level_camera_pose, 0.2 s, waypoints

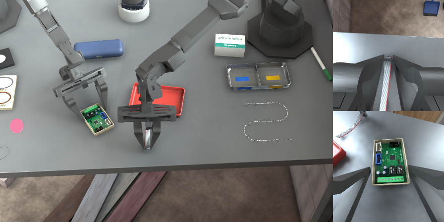R -193 1219 908, 37 72 -58, -84 0 -54, 66. L -40 1209 793, 0 91 -41, -100 -1 -4, 16. Camera 1232, 1 80 60, 100 -1 0
R452805477537572442416500446066 L490802448500591459400499496016

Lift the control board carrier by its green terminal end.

L490802448500591459400499496006
